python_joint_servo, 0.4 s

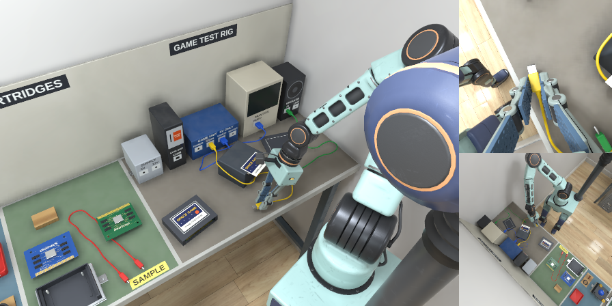R joints 80 46 49 137 -43 21 -63, 327 -101 48, 13 31 -94, 91 -41 -1, 15. Torso joints 437. Base. Camera -37 451 965, 46 -50 -73, -71 -70 3
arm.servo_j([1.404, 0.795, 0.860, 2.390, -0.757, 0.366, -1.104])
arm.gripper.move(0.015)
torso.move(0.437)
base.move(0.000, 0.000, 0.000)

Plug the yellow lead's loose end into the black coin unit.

arm.servo_j([1.661, 0.703, 1.205, 2.358, -0.548, 0.631, -1.241])
arm.gripper.move(0.000)
